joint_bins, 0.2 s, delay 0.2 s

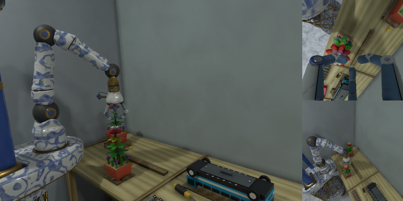R joints 10 1 -28 127 9 51 -28, 332 -175 310, 8 8 -99, 96 -27 5, 28, tips 0 -22 132, 19 11 133, -19 11 133. Torso joints 578. Base. Camera -500 -929 599, 83 53 -18, 53 -85 -6

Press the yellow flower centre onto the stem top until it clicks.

125 143 138 122 137 119 104 50 128 128 128 128 128 128 128 128 128 128 128 128 128
